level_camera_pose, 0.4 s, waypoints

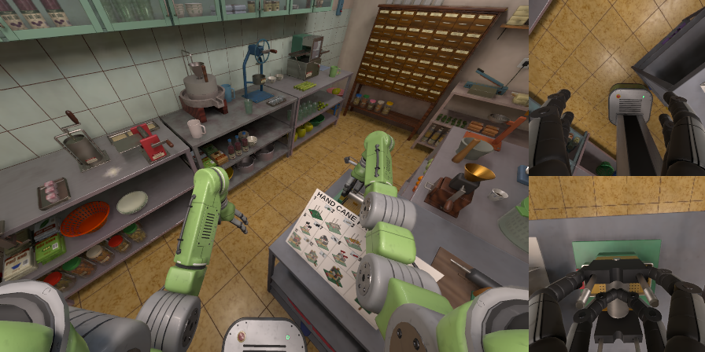R 412 629 523, 0 100 0, 74 0 68, 75, tips 18 -46 146, 18 45 146, -18 5 146, -18 -5 147. L -145 612 322, 0 100 0, 100 0 -1, 126, tips 18 74 147, 18 -74 147, -18 -74 147, -18 74 147. Base. Camera 746, 0 72 69, 100 0 0
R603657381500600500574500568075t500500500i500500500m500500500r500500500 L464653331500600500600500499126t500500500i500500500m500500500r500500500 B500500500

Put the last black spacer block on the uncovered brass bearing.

R603657381499600501573500568081t500496500i500503500m500504500r500497499
